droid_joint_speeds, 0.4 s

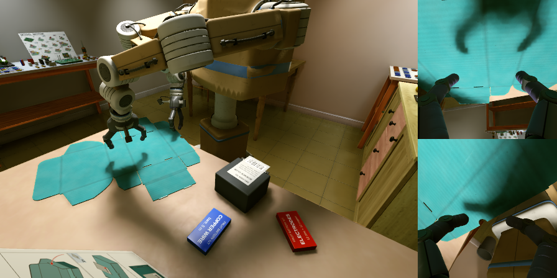R joints 81 5 -120 126 -54 -45 -28, 230 -41 25, 20 33 -92, -63 -68 -38, 54, tips 0 -36 134, 0 35 135. L joints 87 9 -109 71 -47 13 -23, 445 24 69, 0 -43 -90, 100 1 0, 90, tips 0 53 146, 0 -54 147. Torso joints 548. Base. Camera 485 679 465, -43 -72 -54, -87 50 2

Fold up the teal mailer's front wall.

[-0.11, 0.11, -0.10, -0.21, 0.33, 0.04, -0.46, 0.57, 0.000, 0.000, 0.000, 0.000, 0.000, 0.000, -0.26, -0.19, -0.10, -0.31, 0.17, -0.07, -0.08, 0.29, 0.000, 0.000, 0.000, 0.000, 0.000, 0.000, 0.000, 0.000, 0.000, 0.000]
